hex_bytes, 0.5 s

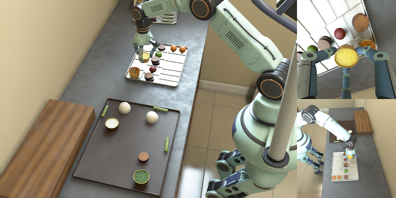R -32 979 1210, 1 100 -1, -96 0 -28, 52, tips 0 -34 146, 29 17 147, -30 17 147. Base. Camera 1067, -1 73 68, 100 1 0

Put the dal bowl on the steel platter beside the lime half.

3357078F3800800800BDA800800800800800800800800800800800800
